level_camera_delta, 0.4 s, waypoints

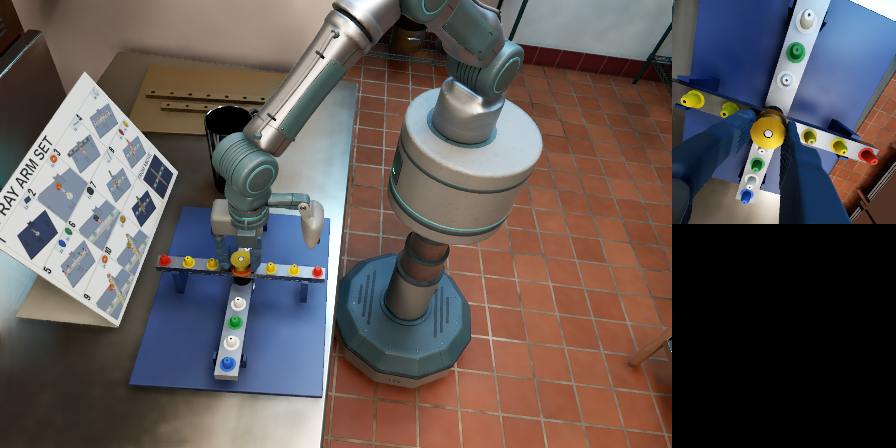R -86 772 547, 0 100 0, 100 0 2, 36. Base. Camera 1777, 7 76 64, 100 -10 0

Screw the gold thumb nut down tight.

R493500487500601500487 B501500500
